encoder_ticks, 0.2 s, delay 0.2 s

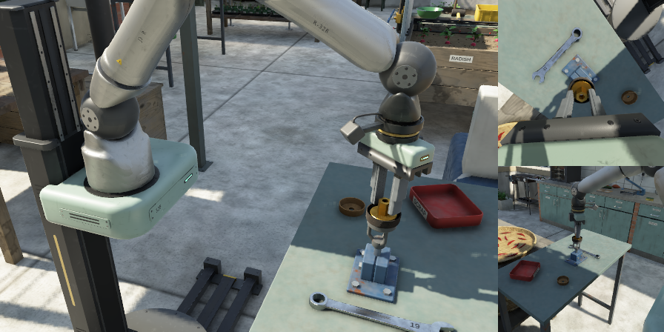R joints 11 33 9 87 -6 60 128, 606 -45 163, 0 0 -100, -78 62 0, 29. Torso joints 484. Camera 625 -705 576, -32 82 -48, 93 36 -2
2172,2424,2152,3038,1985,2736,3502,29,484

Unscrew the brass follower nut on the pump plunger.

2172,2425,2152,3038,1985,2736,3503,0,484
